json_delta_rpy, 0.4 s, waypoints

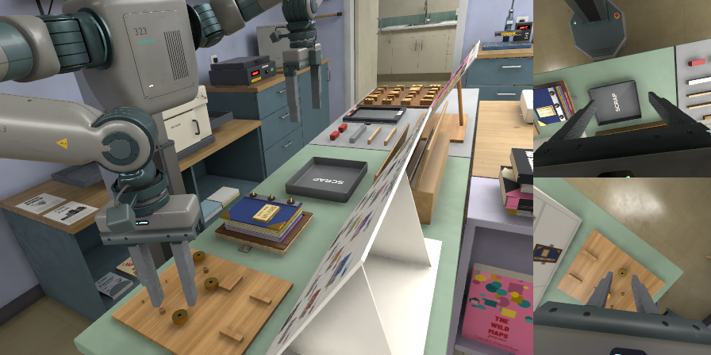R 519 -421 60, -1 1 -100, -87 -49 0, 44. L 459 165 191, 0 1 -100, 0 100 1, 121. Camera 891 -651 431, -53 73 -42, 83 54 -11

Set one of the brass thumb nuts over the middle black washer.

{"right": {"position": {"x": 0.1, "y": -2.8, "z": -14.5}, "rotation": {"roll": -0.1, "pitch": -0.3, "yaw": 1.1}}, "left": {"position": {"x": -0.1, "y": 0.2, "z": -0.1}}}
